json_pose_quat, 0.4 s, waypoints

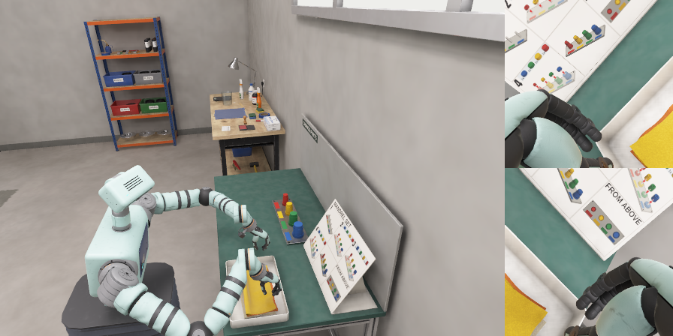R 580 -158 128, -10 0 -99, 99 0 -10, 19, tips 13 24 105, 18 55 105, 3 55 105. L 581 101 127, -10 0 -99, -99 1 10, 18, tips 13 -24 104, 18 -55 106, 3 -55 105. Base. Camera 447 -1076 1131, 9 89 -45, 99 -12 -4
{"right": {"position": [0.580, -0.158, 0.128], "rotation": [0.036, -0.708, -0.705, 0.036], "gripper": 0.019, "thumb": [0.013, 0.024, 0.105], "index": [0.018, 0.055, 0.105], "middle": [0.003, 0.055, 0.105]}, "left": {"position": [0.581, 0.101, 0.127], "rotation": [0.035, 0.704, -0.708, -0.038], "gripper": 0.018, "thumb": [0.013, -0.024, 0.104], "index": [0.018, -0.055, 0.106], "middle": [0.003, -0.055, 0.105]}, "base": [0.000, 0.000, 0.000]}

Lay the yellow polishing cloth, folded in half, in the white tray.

{"right": {"position": [0.567, -0.168, 0.140], "rotation": [0.031, -0.708, -0.705, 0.033], "gripper": 0.046, "thumb": [0.013, 0.007, 0.105], "index": [0.018, 0.071, 0.105], "middle": [0.003, 0.072, 0.105]}, "left": {"position": [0.569, 0.115, 0.139], "rotation": [0.031, 0.704, -0.709, -0.035], "gripper": 0.046, "thumb": [0.013, -0.007, 0.105], "index": [0.018, -0.071, 0.106], "middle": [0.003, -0.071, 0.105]}}
